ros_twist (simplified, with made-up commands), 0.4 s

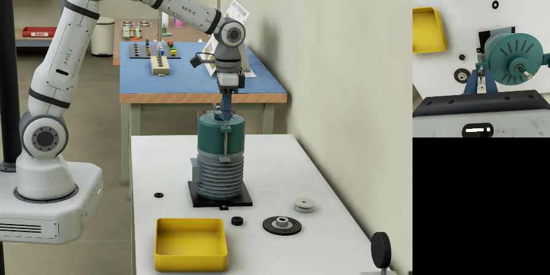R 512 169 992, 0 0 -100, -13 99 0, 15. Base. Camera 558 -1609 1531, -5 95 -32, 100 6 3

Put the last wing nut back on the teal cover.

twist: {linear: {x: -0.001, y: -0.001, z: -0.014}, angular: {x: 0.01, y: 0.00, z: 0.01}}
gripper: {position: 0.007}
cmd_vel: {linear: {x: 0.000, y: 0.000}, angular: {z: 0.000}}
